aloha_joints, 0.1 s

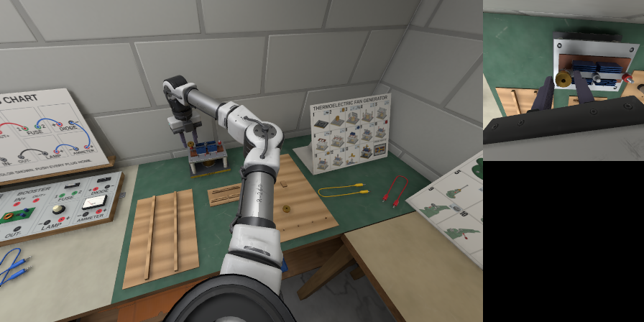R joints 24 97 -86 68 -85 97 -159, 860 108 141, -1 0 -100, 39 -92 0, 35. Torso joints 660. Base. Camera 252 -13 590, 72 -11 -69, -15 -99 0
[0.423, 1.697, -1.505, 1.181, -1.476, 1.685, -2.780, 0.32, 0.660, 0.000, 0.000, 0.000]

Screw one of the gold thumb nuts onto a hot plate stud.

[0.423, 1.696, -1.504, 1.181, -1.478, 1.687, -2.887, 0.32, 0.660, 0.000, 0.000, 0.000]
